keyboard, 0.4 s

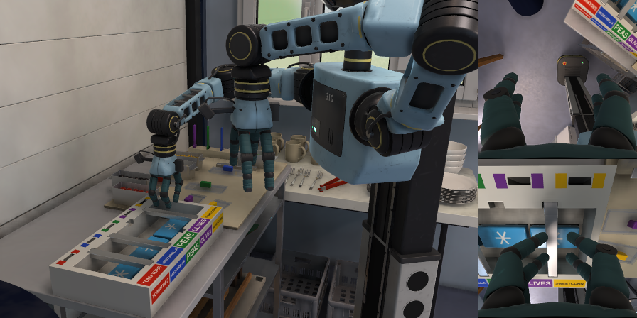R -196 513 1174, -1 100 -1, 32 1 95, 27, tips 18 -21 131, 19 22 131, -19 21 131, -19 -21 131. L 23 281 779, 0 100 0, -19 0 98, 112, tips 19 66 131, 19 -66 131, -19 -66 131, -19 66 131. Base. Camera 619, 0 32 95, 100 -1 0

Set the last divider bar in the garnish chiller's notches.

R> d24 f1 w94 q1 x1
